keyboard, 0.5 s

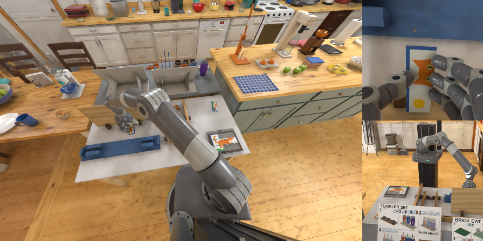R -392 802 481, -1 100 0, -99 -1 -16, 23, tips 0 -25 176, 30 21 178, 0 21 178, -30 21 178. Base. Camera 899, 0 83 56, 100 0 0

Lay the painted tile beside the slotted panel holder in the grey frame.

> d116 r36 s4 e27 x15
